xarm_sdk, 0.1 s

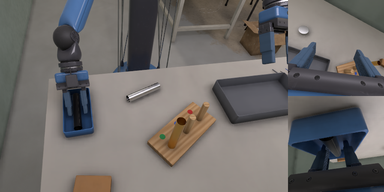R 586 -310 23, 67 8 -74, -11 99 0, 36. L 633 232 260, 77 3 -64, 21 -95 21, 94. Camera 992 -202 579, -62 15 -77, 13 99 9
right.set_servo_cartesian([585.8, -309.8, 22.8, 179.9, 42.2, -173.5])
right.set_gripper_position(327)
left.set_servo_cartesian([632.7, 232.2, 260.2, 161.7, -47.4, 26.2])
left.set_gripper_position(850)

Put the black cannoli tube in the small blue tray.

right.set_servo_cartesian([582.9, -309.8, 45.5, 179.9, 42.2, -173.5])
left.set_servo_cartesian([632.6, 232.4, 260.3, 161.7, -47.4, 26.2])
